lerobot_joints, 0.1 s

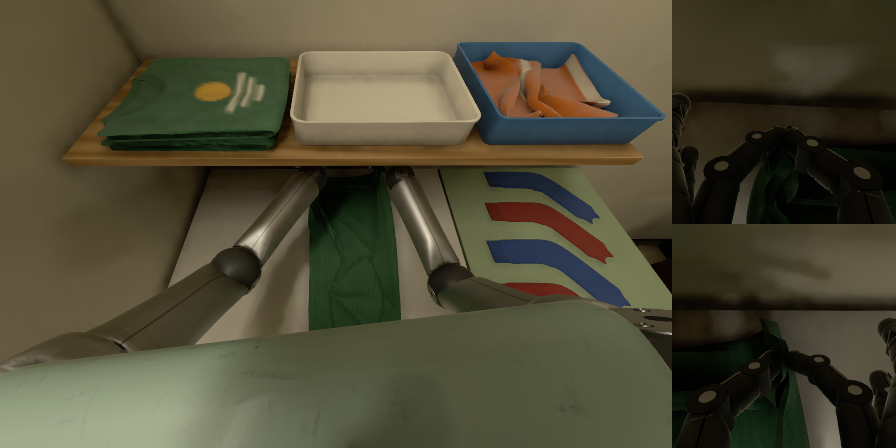R joints 23 7 -14 87 9 -75 96, 714 -233 846, 57 -11 -82, -6 -99 10, 0, tips 0 -10 146, 23 78 145, 0 8 147, -23 78 145. L joints 38 -7 -39 65 19 -67 103, 752 -13 857, 65 2 -76, -10 -99 -11, 0, tips 0 7 144, 23 -78 145, 0 -4 148, -23 -78 146. Torso joints 746. Base. Head -6 59. Camera 123 -9 1457, 51 -6 -86, -11 -99 0
{"right_j1.pos": 23.3, "right_j2.pos": 7.4, "right_j3.pos": -14.0, "right_j4.pos": 86.9, "right_j5.pos": 8.6, "right_j6.pos": -75.3, "right_j7.pos": 96.3, "right_grip.pos": 0, "right_thumb_x.pos": 0.0, "right_thumb_y.pos": -9.8, "right_thumb_z.pos": 146.2, "right_index_x.pos": 23.0, "right_index_y.pos": 77.5, "right_index_z.pos": 144.8, "right_middle_x.pos": 0.0, "right_middle_y.pos": 7.9, "right_middle_z.pos": 147.0, "right_ring_x.pos": -23.0, "right_ring_y.pos": 77.8, "right_ring_z.pos": 145.1, "left_j1.pos": 37.9, "left_j2.pos": -6.6, "left_j3.pos": -39.2, "left_j4.pos": 64.8, "left_j5.pos": 19.4, "left_j6.pos": -66.5, "left_j7.pos": 102.9, "left_grip.pos": 0, "left_thumb_x.pos": 0.0, "left_thumb_y.pos": 7.3, "left_thumb_z.pos": 143.9, "left_index_x.pos": 23.0, "left_index_y.pos": -77.8, "left_index_z.pos": 145.3, "left_middle_x.pos": 0.0, "left_middle_y.pos": -3.9, "left_middle_z.pos": 148.3, "left_ring_x.pos": -23.0, "left_ring_y.pos": -77.5, "left_ring_z.pos": 145.5, "t1.pos": 745.7, "forward.pos": 0.0, "left.pos": 0.0, "turn_left.pos": 0.0, "pan.pos": -6.3, "tilt.pos": 58.8}

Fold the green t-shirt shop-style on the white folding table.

{"right_j1.pos": 23.5, "right_j2.pos": 7.2, "right_j3.pos": -14.3, "right_j4.pos": 86.6, "right_j5.pos": 8.7, "right_j6.pos": -75.3, "right_j7.pos": 96.3, "right_grip.pos": 0, "right_thumb_x.pos": 0.0, "right_thumb_y.pos": 25.5, "right_thumb_z.pos": 122.3, "right_index_x.pos": 23.0, "right_index_y.pos": 77.3, "right_index_z.pos": 144.9, "right_middle_x.pos": 0.0, "right_middle_y.pos": -39.7, "right_middle_z.pos": 108.3, "right_ring_x.pos": -23.0, "right_ring_y.pos": 78.0, "right_ring_z.pos": 145.3, "left_j1.pos": 37.6, "left_j2.pos": -6.2, "left_j3.pos": -38.8, "left_j4.pos": 65.3, "left_j5.pos": 19.2, "left_j6.pos": -66.6, "left_j7.pos": 102.6, "left_grip.pos": 0, "left_thumb_x.pos": 0.0, "left_thumb_y.pos": -6.3, "left_thumb_z.pos": 137.4, "left_index_x.pos": 23.0, "left_index_y.pos": -77.4, "left_index_z.pos": 144.7, "left_middle_x.pos": 0.0, "left_middle_y.pos": 23.5, "left_middle_z.pos": 131.8, "left_ring_x.pos": -23.0, "left_ring_y.pos": -76.7, "left_ring_z.pos": 145.5, "t1.pos": 745.7, "forward.pos": 0.1, "left.pos": 0.0, "turn_left.pos": 0.0, "pan.pos": -6.3, "tilt.pos": 58.8}
